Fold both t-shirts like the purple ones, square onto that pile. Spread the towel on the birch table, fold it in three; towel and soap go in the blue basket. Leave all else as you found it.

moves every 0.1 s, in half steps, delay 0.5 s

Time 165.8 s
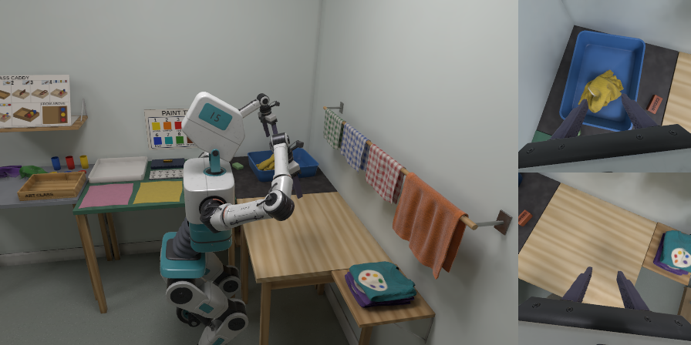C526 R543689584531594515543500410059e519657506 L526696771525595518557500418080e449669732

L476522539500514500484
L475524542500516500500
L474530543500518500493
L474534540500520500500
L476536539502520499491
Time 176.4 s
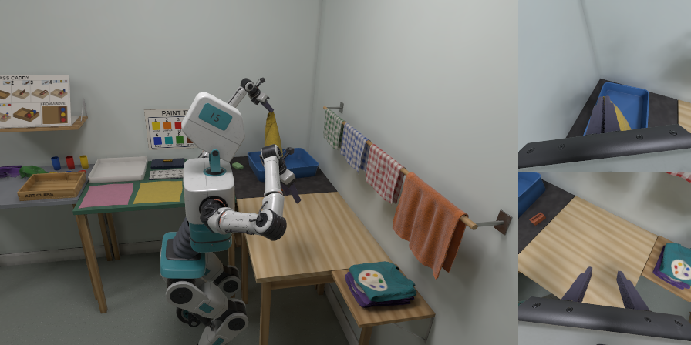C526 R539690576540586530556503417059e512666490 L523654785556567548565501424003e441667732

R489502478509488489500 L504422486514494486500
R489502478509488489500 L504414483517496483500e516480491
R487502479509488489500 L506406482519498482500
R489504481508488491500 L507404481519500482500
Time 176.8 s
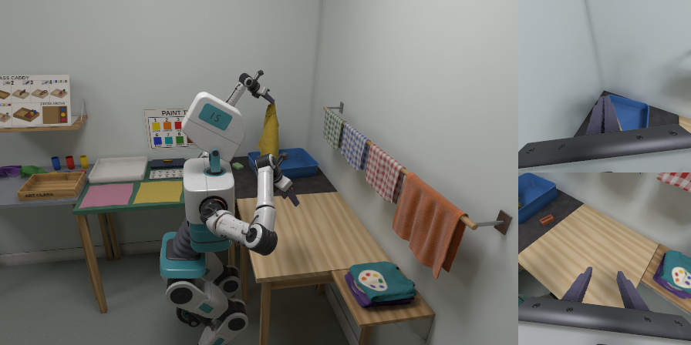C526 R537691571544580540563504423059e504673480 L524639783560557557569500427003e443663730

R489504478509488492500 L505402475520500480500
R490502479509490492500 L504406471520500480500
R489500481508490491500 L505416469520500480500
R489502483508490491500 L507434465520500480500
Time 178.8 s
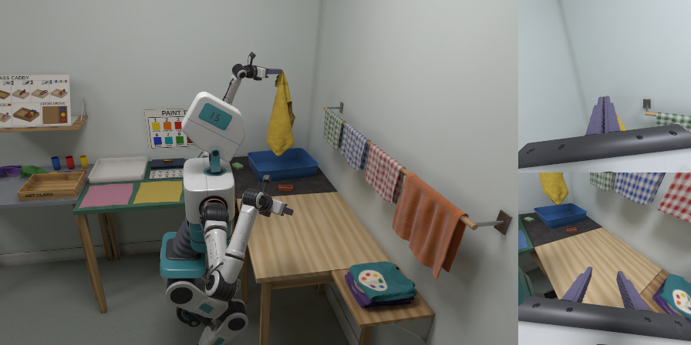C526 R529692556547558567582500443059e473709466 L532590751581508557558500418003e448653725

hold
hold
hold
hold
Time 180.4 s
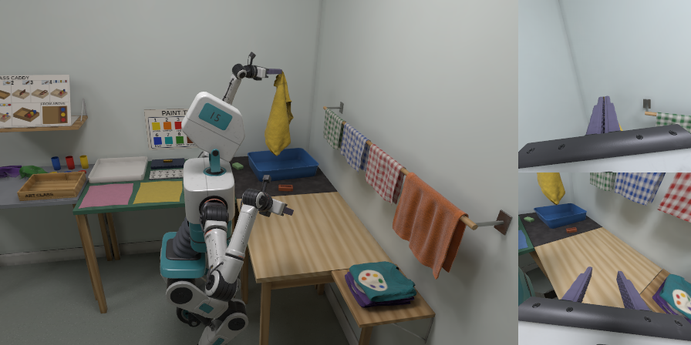C526 R529692556547558567582500443059e473709466 L532590751582508557558500418003e448653725

hold
hold
hold
hold
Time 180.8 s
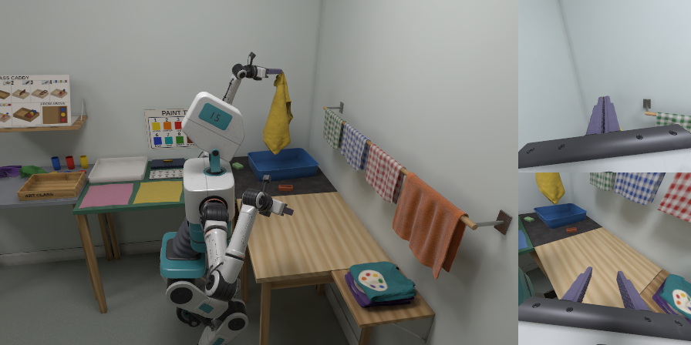C526 R529692556547558567582500443059e473709466 L532590751582508557558500418003e448653725

hold
hold
hold
hold
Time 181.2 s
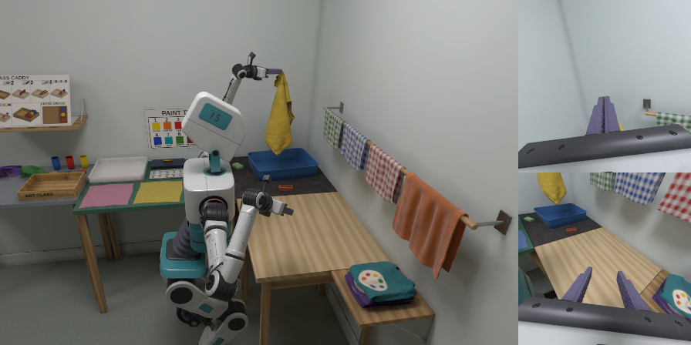C526 R529692556547558567582500443059e473709466 L532590751582508557558500418003e448653725

hold
hold
hold
hold
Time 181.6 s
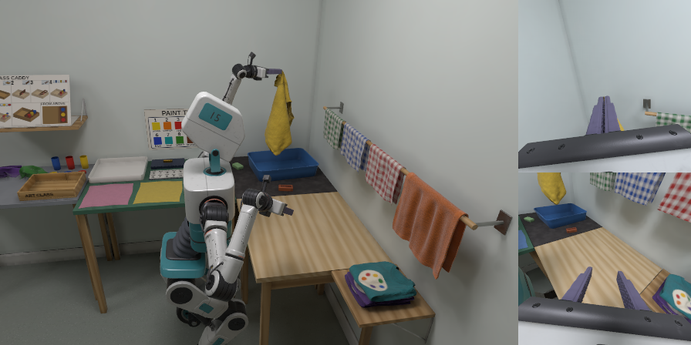C526 R529692556547558567582500443059e473709466 L532590751582508557558500418003e448653725

hold
hold
hold
hold
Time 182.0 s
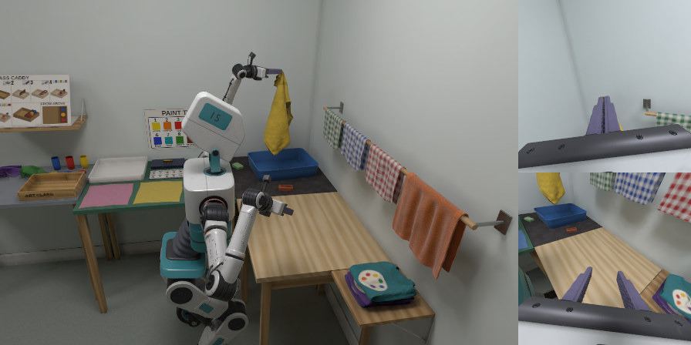C526 R529692556547558567582500443059e473709466 L532590751582508557558500418003e448653725

hold
hold
hold
hold
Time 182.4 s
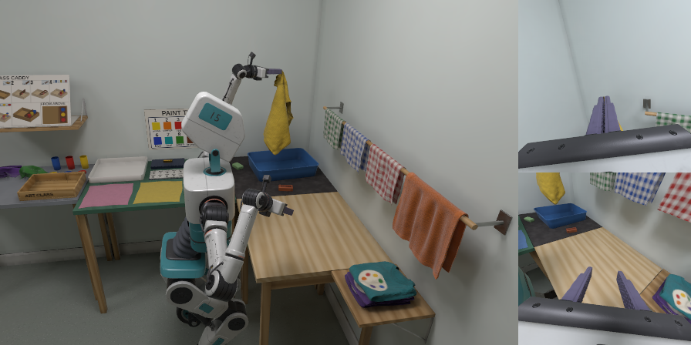C526 R529692556547558567582500443059e473709466 L532590751582508557558500418003e448653725

hold
hold
R507496499502502499504 L504500483498504501500
R515490495503504497507 L507500468498508501500
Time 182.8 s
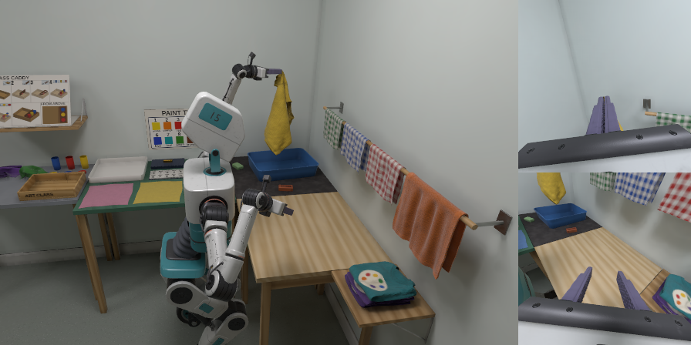C526 R529692556547558567582500443059e473709466 L532590751582508557558500418003e448653725

R520488493505506496500 L510500460500510500500
R522486495503508495511e492492497 L512502456500512500500
R523484493503508495500e488488495 L514502451501512502500
R526482491506508495505e490490498 L513502447500514503500
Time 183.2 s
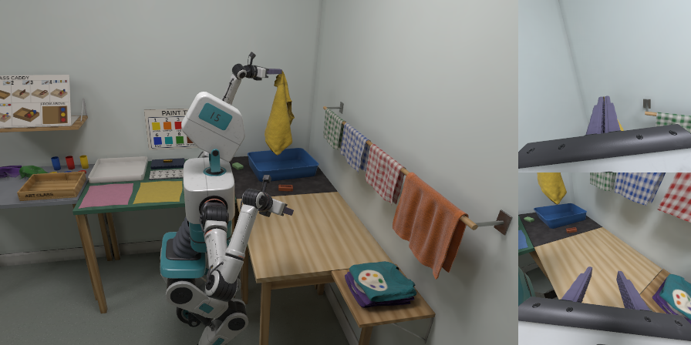C526 R529692556547557567582500443059e473709466 L532590751582509557557500418003e448653725

R528482489506510495500e493494498 L516504442498516501500
R528480489505510493505e492492497 L516504439500516500500
R531480490505510493500e492490497 L515504437498516501500
R532480488506510495505e492488497 L515504435498516501500
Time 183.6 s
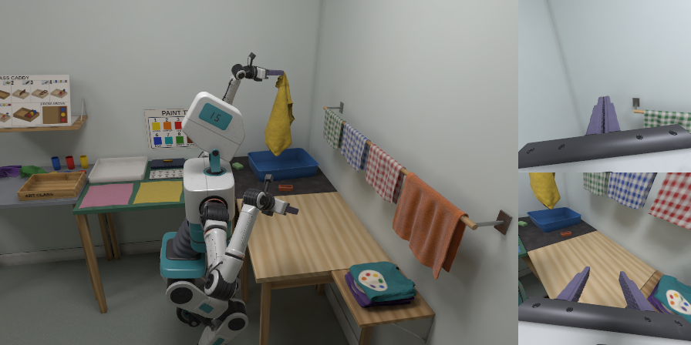C526 R533689555552554566579499439070e472708465 L534590742586509550550500414003e449652724

R532478488508510494500e496494498 L517506433500518503500
R532478488506512492505 L517508433501518502500
R532478488506512492500 L517508430500518500500
R532480488508510494505 L517510428498520501500
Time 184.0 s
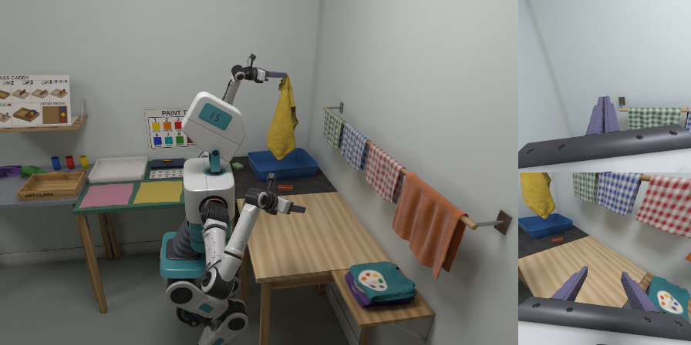C526 R539685553558549565575498434080e470705465 L537591729591510540540500409003e450652724

R532480488506510495500 L517508428498520501500
R531478490505512493505 L517510430500518503500e508492494
R531480490506510492500 L517514430500516503500e506492492
R528482489508510494504 L514516430500514503500e512494492
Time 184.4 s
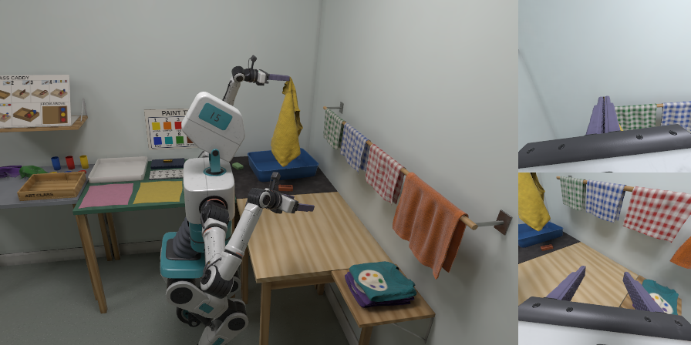C526 R547680550566543562569498428090e470703464 L541593714595511528528501404003e451651723

R528482489506510495500 L517520430500514503500e515496493
R526482491503510495503 L515522432500516503500e513496494
R523484491503508495500 L514524433500516503500
R521486490505506496503 L514524436500514503500
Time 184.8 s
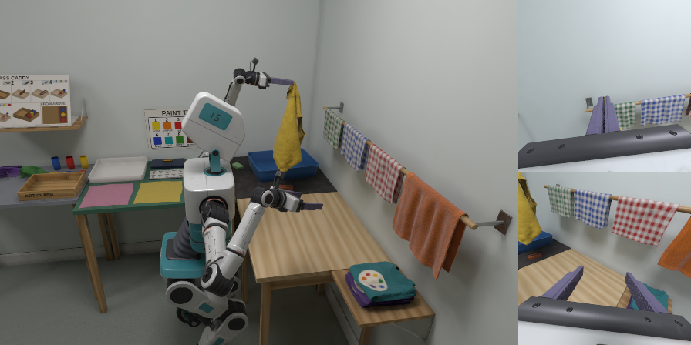C526 R554676548573537558563498422100e471701464 L544595698598513515515500401003e454650721

R519488492505506496500 L513528439501514504500
R516488494505506496500 L512530440501514504500
R509494498 L512530443500512503500
L511528446500512503500
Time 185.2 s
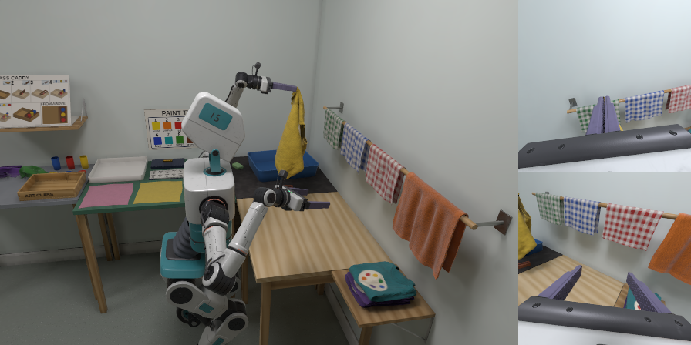C526 R560672545578532554557499418107e472700464 L548600683599515504504500400003e457649720

L511528448500512503500e509502498
L509526453498512501500e506500498
L508524457500510503500
L509526461501510502500
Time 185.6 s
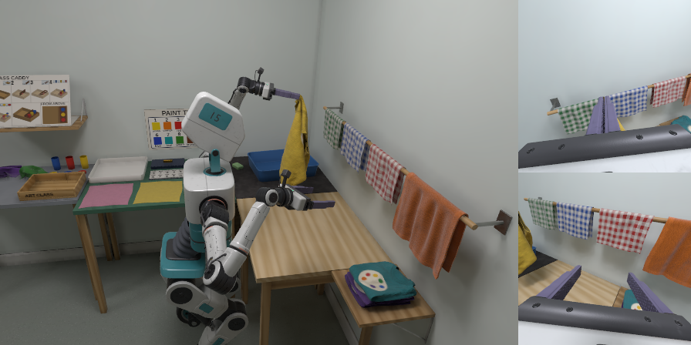C526 R564669544581528552554500416110e472699464 L550606669598518494494500400003e460649719

L509524464501508502500
L507518471498508501500
L503510482
hold
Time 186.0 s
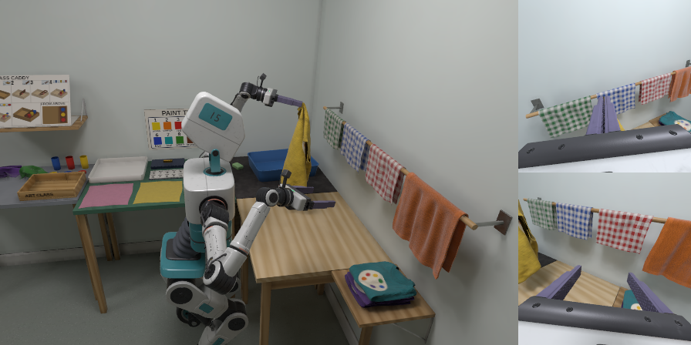C526 R564669544581528552554500416110e472699464 L553612658597519486485500401003e463649718

hold
hold
hold
hold
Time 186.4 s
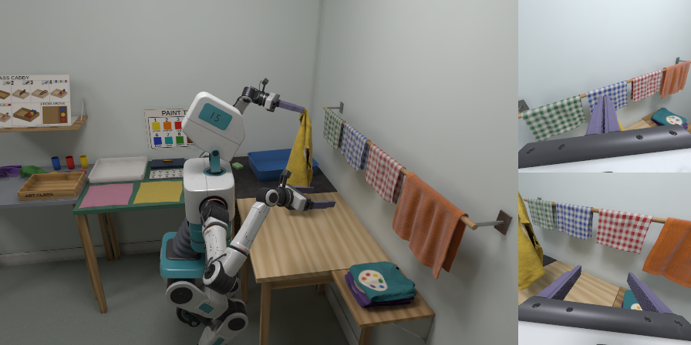C526 R564669544581528552554500416110e472699464 L554617651596521480480500402003e466650718

hold
hold
hold
hold
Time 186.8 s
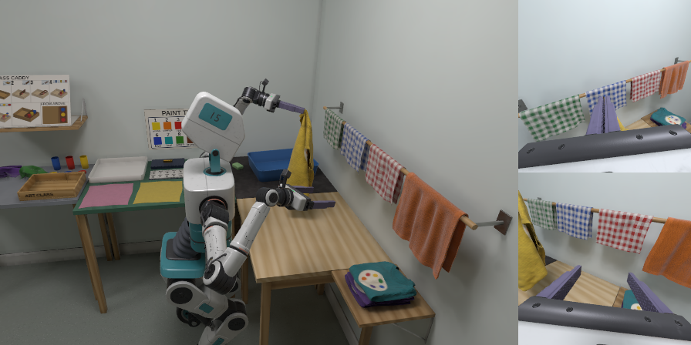C526 R564669544581528552554500416110e472699464 L554617651596521480479500402003e466650718

hold
hold
hold
hold
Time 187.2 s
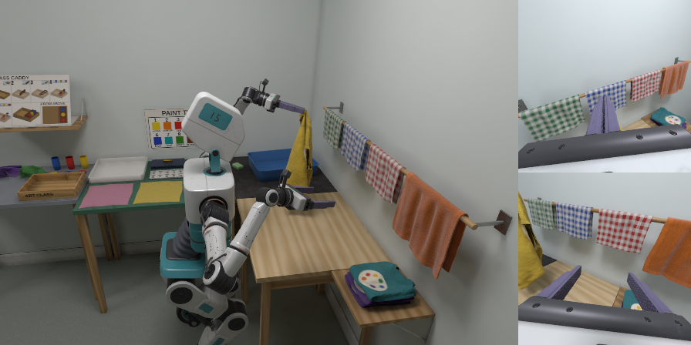C526 R564669544581528552554500416110e472699464 L554617651596521480479500402003e466650718

hold
hold
hold
hold
